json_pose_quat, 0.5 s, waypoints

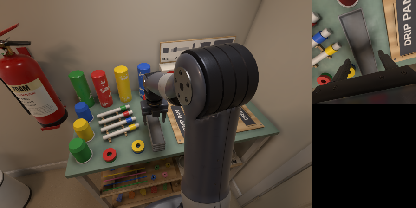R 465 49 89, 0 0 -100, -1 -100 0, 76. Base. Head -12 44. Camera 21 137 637, 70 -15 -70, -21 -98 0
{"arm": {"position": [0.465, 0.049, 0.089], "rotation": [0.000, 1.000, -0.004, 0.002], "gripper": 0.076}, "base": [0.000, 0.000, 0.000], "head": [-0.210, 0.768]}

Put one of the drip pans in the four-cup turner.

{"arm": {"position": [0.467, 0.048, 0.067], "rotation": [0.000, 1.000, -0.004, 0.004]}, "base": [0.000, 0.000, 0.001]}
